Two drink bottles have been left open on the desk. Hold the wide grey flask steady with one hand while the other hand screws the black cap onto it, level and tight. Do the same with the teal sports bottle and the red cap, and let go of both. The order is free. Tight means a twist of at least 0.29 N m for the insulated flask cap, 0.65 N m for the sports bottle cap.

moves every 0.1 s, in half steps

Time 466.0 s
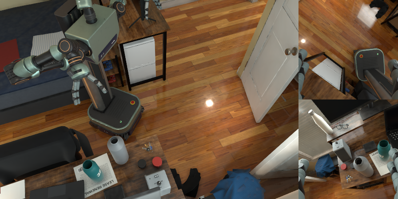C556 R421706395535561429408536486126t500425646i512574647m488574647e328703428 L491735587520596482443497418126t500575645i512426647m488426647e446705664

R498498502t500501500i500499500m500499500 L498498500t500499500i500501500m500501500
R514504504505492497500t500509500i500491500m500491500 L508498487489496504500t500491500i500509500m500509500
R539514508511482492500t500512500i500488500m500488500 L525496468476490510500t500488500i500512500m500512500
R571524515520470487500t500511499i500489499m500489499 L547494447459484518500t500489500i500511500m500511500
R594532521529458482500t500508499i500490499m500490499 L561490433448478524500t500492500i500511500m500511500
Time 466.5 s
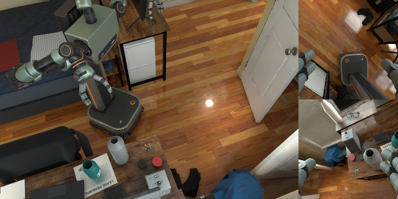C556 R432710398550565443414545475105t500438646i512560647m488560647e331706424 L498734577513592462451472417106t500562646i512439647m488439647e451708664

R609532529534450477500t500506500i500489500m500489500 L570492428440472531500t500494500i500511500m500511500
R610528535535450471500t500506500i500489500m500489500 L572492430440470537500t500494500i500511500m500511500
R603518539536454467500t500506500i500495500m500495500e552570455 L566494440443470538500t500494500i500504500m500504500
R595506541534458465500t500507500i500496500m500496500e532536477 L560496451450472537500t500493500i500504500m500504500
R579496539532464466500t500502500e513504492 L551496459455474531500i500500499m500500499
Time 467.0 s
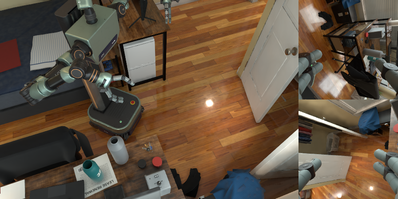C556 R461716408582556493445576464085t500447646i512549647m488549647e343722412 L516733560501564423491424436085t500553646i512450647m488450647e465722662

R564490532530472466500t500504501i500491500m500491500e520524487 L543498468461478530500i500507500m500507500e526550492
R549488522525480470500t500502500i500499500m500499500e541572474 L536500477467482527500i500502500m500502500e513530494
R546492519525482470500t500504500i500498500m500498500e559602473 L534502477472482526500i500502500m500502500e513536494
R550488518530480462500i500503500m500503500e551586482 L539504472464480533500t500490500i500508500m500508500e516556490
R556478519540480454500e548582491 L547506473457476544500t500500499i500499500m500499500e514564490
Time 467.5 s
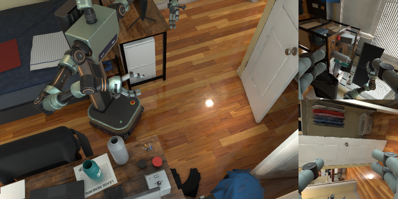C556 R477713415594525523480596480078t500451646i512546647m488546647e353738407 L527733552503535406527410467073t500547646i512456647m488456647e471735660

R555470511544486450500e553592498 L548508477452476549500t500500499e512570488
R551466500549492447500e562602508 L548508479450474551500e509580483
R541470484550498449500 L545508483451476553500
R531476470552504452500 L543508486451478553500
R523484459554510454500 L538508490451480553500
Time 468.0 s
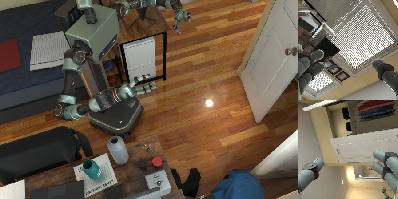C556 R489704411591467523527593526079t500451646i512548647m488548647e369764410 L541735547517494402571432516079t500549645i512453647m488453647e472756655

R518492450557514458500 L535508493451482553500
R513502445554516466500 L533508497451482555500
R508512447549518473500 L532510501451484555500
R504522446548518479500 L526510502451486553500
R503530444547518483500 L518510503451490551500
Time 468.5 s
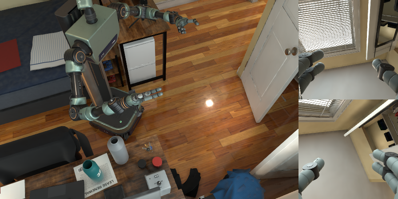C556 R492706395579440486555560558079t500451646i512548647m488548647e381783420 L551737546542466416588491547079t500549645i512452647m488452647e469777647

R502544438555522486500 L514508502456494548500
R503562432562526490500 L510506502462496538500
R506582434566528494500 L508506501464498535500
R507596444567528498500 L508506501466498535500
R508600461564522506500 L510506504468496534500
